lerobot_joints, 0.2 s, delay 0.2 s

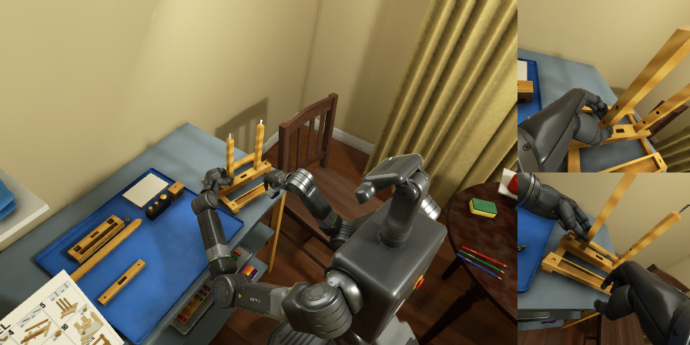R joints 31 -4 -24 118 -21 -105 28, 499 -102 87, 15 -2 -99, 96 -24 15, 13, tips 15 28 124, 15 66 125, 6 44 75, -10 40 66, -21 39 60. L joints 53 11 -35 65 74 -42 33, 657 -33 96, -6 -91 -42, -100 5 2, 19, tips 15 -30 125, 24 -64 126, 7 -64 125, -10 -43 56, -22 -42 51. Torso joints 244. Base. Camera -67 631 1137, 45 -53 -72, -71 -70 7
{"right_j1.pos": 30.8, "right_j2.pos": -4.3, "right_j3.pos": -24.1, "right_j4.pos": 118.2, "right_j5.pos": -20.9, "right_j6.pos": -104.8, "right_j7.pos": 27.9, "right_grip.pos": 13, "right_thumb_x.pos": 14.8, "right_thumb_y.pos": 27.7, "right_thumb_z.pos": 124.3, "right_index_x.pos": 15.2, "right_index_y.pos": 66.5, "right_index_z.pos": 124.9, "right_middle_x.pos": 6.4, "right_middle_y.pos": 43.9, "right_middle_z.pos": 74.6, "right_ring_x.pos": -9.7, "right_ring_y.pos": 40.1, "right_ring_z.pos": 66.2, "right_little_x.pos": -20.9, "right_little_y.pos": 39.1, "right_little_z.pos": 59.9, "left_j1.pos": 53.4, "left_j2.pos": 11.5, "left_j3.pos": -35.0, "left_j4.pos": 65.4, "left_j5.pos": 73.7, "left_j6.pos": -42.5, "left_j7.pos": 33.2, "left_grip.pos": 20, "left_thumb_x.pos": 15.2, "left_thumb_y.pos": -29.8, "left_thumb_z.pos": 124.6, "left_index_x.pos": 24.1, "left_index_y.pos": -64.1, "left_index_z.pos": 125.6, "left_middle_x.pos": 6.7, "left_middle_y.pos": -64.2, "left_middle_z.pos": 125.4, "left_ring_x.pos": -10.0, "left_ring_y.pos": -43.1, "left_ring_z.pos": 55.7, "left_little_x.pos": -21.8, "left_little_y.pos": -41.7, "left_little_z.pos": 50.9, "t1.pos": 243.6, "forward.pos": 0.0, "left.pos": 0.0, "turn_left.pos": 0.0}

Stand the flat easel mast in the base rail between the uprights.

{"right_j1.pos": 30.7, "right_j2.pos": -4.3, "right_j3.pos": -24.2, "right_j4.pos": 118.2, "right_j5.pos": -21.1, "right_j6.pos": -104.5, "right_j7.pos": 27.9, "right_grip.pos": 13, "right_thumb_x.pos": 15.2, "right_thumb_y.pos": 27.5, "right_thumb_z.pos": 124.1, "right_index_x.pos": 14.7, "right_index_y.pos": 66.6, "right_index_z.pos": 124.9, "right_middle_x.pos": 6.3, "right_middle_y.pos": 43.9, "right_middle_z.pos": 74.4, "right_ring_x.pos": -9.8, "right_ring_y.pos": 40.1, "right_ring_z.pos": 66.2, "right_little_x.pos": -20.7, "right_little_y.pos": 39.1, "right_little_z.pos": 60.0, "left_j1.pos": 52.5, "left_j2.pos": 16.6, "left_j3.pos": -33.2, "left_j4.pos": 72.0, "left_j5.pos": 74.5, "left_j6.pos": -46.0, "left_j7.pos": 36.2, "left_grip.pos": 33, "left_thumb_x.pos": 15.1, "left_thumb_y.pos": -23.4, "left_thumb_z.pos": 124.7, "left_index_x.pos": 24.1, "left_index_y.pos": -70.1, "left_index_z.pos": 125.6, "left_middle_x.pos": 6.8, "left_middle_y.pos": -70.3, "left_middle_z.pos": 125.6, "left_ring_x.pos": -9.9, "left_ring_y.pos": -40.5, "left_ring_z.pos": 63.6, "left_little_x.pos": -20.9, "left_little_y.pos": -39.4, "left_little_z.pos": 57.6, "t1.pos": 243.6, "forward.pos": 0.0, "left.pos": 0.1, "turn_left.pos": 0.0}
